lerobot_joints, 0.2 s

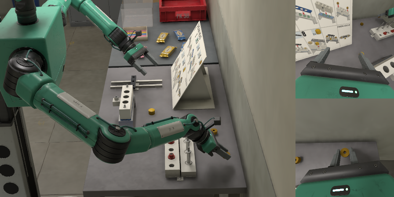R joints 68 37 -92 83 32 -44 -116, 771 -193 59, 70 11 -70, 15 -99 0, 28. L joints 37 92 -68 131 -150 17 47, 482 349 159, 69 -40 -60, -50 -86 1, 96. Torso joints 706. Base. Camera 558 -1699 1195, -4 86 -51, 100 2 -5
{"right_j1.pos": 68.2, "right_j2.pos": 36.6, "right_j3.pos": -92.4, "right_j4.pos": 83.5, "right_j5.pos": 31.5, "right_j6.pos": -44.0, "right_j7.pos": -115.6, "right_grip.pos": 26, "left_j1.pos": 36.6, "left_j2.pos": 91.6, "left_j3.pos": -68.1, "left_j4.pos": 130.6, "left_j5.pos": -150.2, "left_j6.pos": 17.1, "left_j7.pos": 46.7, "left_grip.pos": 87, "t1.pos": 706.1, "forward.pos": 0.0, "left.pos": 0.0, "turn_left.pos": 0.0}

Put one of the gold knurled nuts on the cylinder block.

{"right_j1.pos": 71.8, "right_j2.pos": 40.3, "right_j3.pos": -93.7, "right_j4.pos": 92.3, "right_j5.pos": 36.7, "right_j6.pos": -43.4, "right_j7.pos": -121.7, "right_grip.pos": 0, "left_j1.pos": 36.6, "left_j2.pos": 91.5, "left_j3.pos": -68.1, "left_j4.pos": 130.5, "left_j5.pos": -150.1, "left_j6.pos": 17.2, "left_j7.pos": 46.6, "left_grip.pos": 87, "t1.pos": 706.0, "forward.pos": -0.1, "left.pos": 0.0, "turn_left.pos": 0.0}
